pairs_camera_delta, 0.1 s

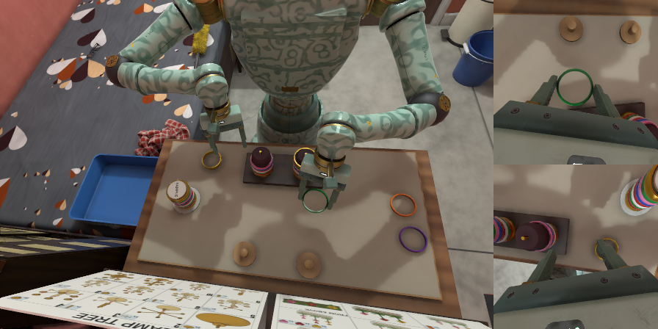R -51 -54 788, 18 70 69, -97 24 2, 78. L 182 92 697, -6 78 62, -91 -29 28, 68. Base. Camera 785, -12 -46 -88

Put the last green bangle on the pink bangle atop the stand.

R: position x=-42 y=+9 z=+37 rotation rx=+1.7 ry=+0.1 rz=+0.8 | L: position x=-40 y=-39 z=+9 rotation rx=+0.8 ry=+1.2 rz=+2.1 grip=-6 | base forward=+0 left=+0 turn_left=+0.0
